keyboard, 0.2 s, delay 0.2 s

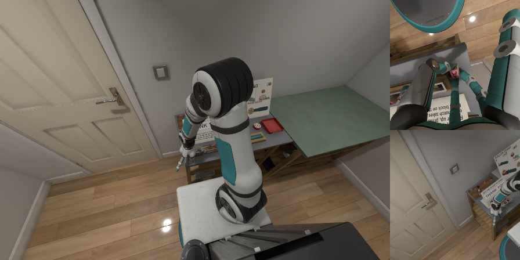R -36 787 371, 0 100 0, -55 0 84, 20, tips 0 -19 146, 110 -35 132, 10 14 147, -11 15 147, -108 -35 133. Base. Camera 818, 0 80 60, 100 0 0

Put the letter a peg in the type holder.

> d24 r12 w19 x15 index -2 1 2 little 2 0 1
